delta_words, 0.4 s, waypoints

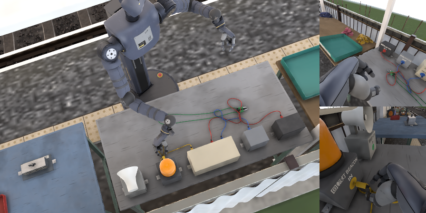R -145 1884 518, 20 76 -62, -95 0 -31, 11, tips 15 28 124, 15 65 126, 6 43 72, -10 41 64, -22 40 59. L 273 1668 1114, -16 67 -73, -98 0 22, 13, tips 15 -27 124, 15 -67 125, 7 -44 74, -10 -40 66, -21 -39 60. Base. Camera 1930, -8 91 40, 100 9 0

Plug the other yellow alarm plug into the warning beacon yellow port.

R up 1 near 2 close 11t500508500i501488499m500500501r500500501l501500501 L up 1 tipaway 0 close 1t500500500i499499500m500500500r500500499l500500500 B500500500
